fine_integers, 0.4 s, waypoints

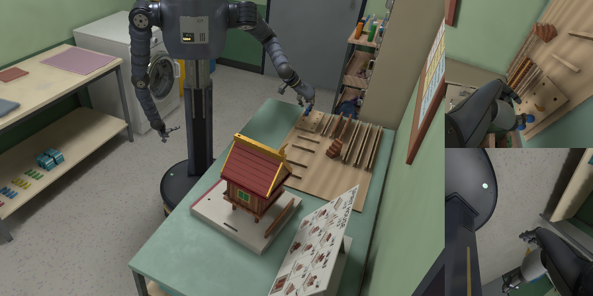R -157 -171 557, -63 68 -39, -27 -65 -71, 96, tips 15 -12 123, 21 106 124, 4 106 125, -13 107 122, -28 104 102. L 158 543 929, -27 23 -94, -52 -85 -6, 12, tips 15 -28 125, 15 -66 125, 7 -43 74, -10 -40 66, -21 -39 59. Base. Camera 1608 55 1821, -78 4 -62, 4 100 1
-15693,-17123,55735,-20895,-568,9175,9600,1495,-1205,12306,2111,10566,12423,395,10634,12532,-1254,10670,12162,-2815,10437,10222,15812,54339,92898,-28434,7909,4901,1152,1483,-2788,12470,1531,-6577,12529,654,-4303,7383,-1004,-4004,6626,-2103,-3944,5936,0,0,0

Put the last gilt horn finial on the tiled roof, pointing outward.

-15695,-17137,55734,-20893,-573,9178,9600,1492,-1200,12307,2112,10562,12425,393,10631,12533,-1256,10666,12164,-2816,10434,10224,16186,53995,86514,-28474,7911,4782,1219,1492,-2775,12472,1545,-6611,12497,645,-4341,7337,-1003,-4012,6577,-2117,-3955,5933,1,1,3
